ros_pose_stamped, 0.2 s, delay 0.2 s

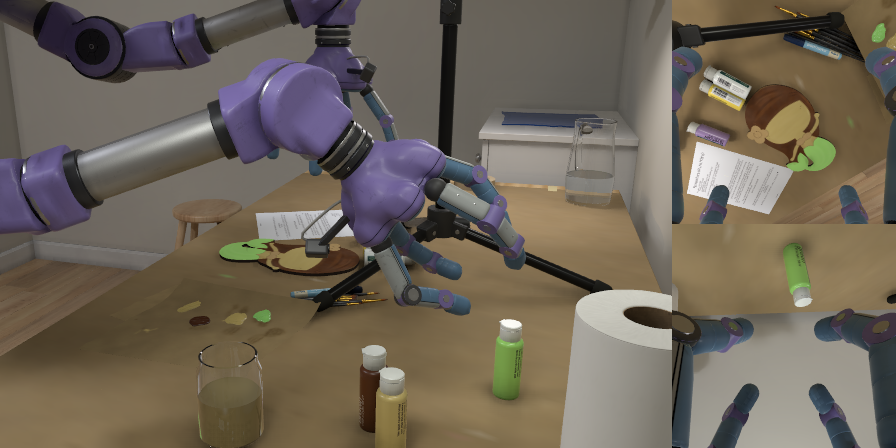R 825 -409 191, 76 -5 -65, 58 51 63, 88, tips 0 -54 179, 54 0 179, 0 54 179, -54 0 179. L 735 62 229, 0 0 -100, -39 -92 0, 195, tips 0 110 179, 110 0 179, 0 -110 179, -110 0 179. Camera 562 -1083 444, 15 95 -28, 99 -15 0
right_pose: {position: {x: 0.8254, y: -0.4091, z: 0.1906}, orientation: {x: 0.456, y: 0.786, z: 0.186, w: 0.374}}
right_gripper: {position: 0.0880}
right_thumb: {thumb_x: 0.0000, thumb_y: -0.0539, thumb_z: 0.1790}
right_index: {index_x: 0.0536, index_y: 0.0000, index_z: 0.1793}
right_middle: {middle_x: 0.0000, middle_y: 0.0537, middle_z: 0.1793}
right_ring: {ring_x: -0.0536, ring_y: 0.0000, ring_z: 0.1793}
left_pose: {position: {x: 0.7345, y: 0.0622, z: 0.2288}, orientation: {x: -0.980, y: 0.201, z: 0.000, w: 0.002}}
left_gripper: {position: 0.1954}
left_thumb: {thumb_x: 0.0000, thumb_y: 0.1098, thumb_z: 0.1788}
left_index: {index_x: 0.1099, index_y: 0.0000, index_z: 0.1788}
left_middle: {middle_x: 0.0000, middle_y: -0.1099, middle_z: 0.1788}
left_ring: {ring_x: -0.1099, ring_y: 0.0000, ring_z: 0.1788}

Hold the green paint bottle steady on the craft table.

right_pose: {position: {x: 0.8554, y: -0.3830, z: 0.1558}, orientation: {x: 0.467, y: 0.838, z: 0.162, w: 0.233}}
right_gripper: {position: 0.0879}
right_thumb: {thumb_x: 0.0000, thumb_y: -0.0541, thumb_z: 0.1790}
right_index: {index_x: 0.0539, index_y: 0.0000, index_z: 0.1793}
right_middle: {middle_x: 0.0000, middle_y: 0.0539, middle_z: 0.1793}
right_ring: {ring_x: -0.0539, ring_y: 0.0000, ring_z: 0.1793}
left_pose: {position: {x: 0.7347, y: 0.0621, z: 0.2286}, orientation: {x: -0.980, y: 0.201, z: 0.000, w: 0.001}}
